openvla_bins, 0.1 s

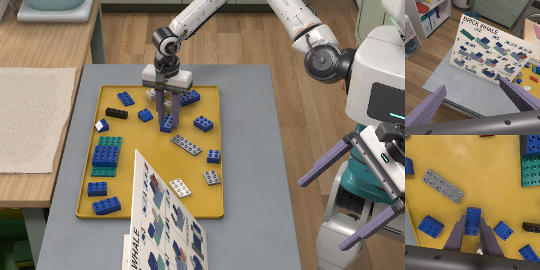R -96 -41 1910, -1 78 63, -95 -20 24, 31. L 222 138 1210, -65 64 42, -45 -76 46, 128. Base. Camera 1185, 1 -78 -62

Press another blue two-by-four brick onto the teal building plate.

128 128 128 128 128 128 0 128 128 128 128 128 128 255 128 128 128
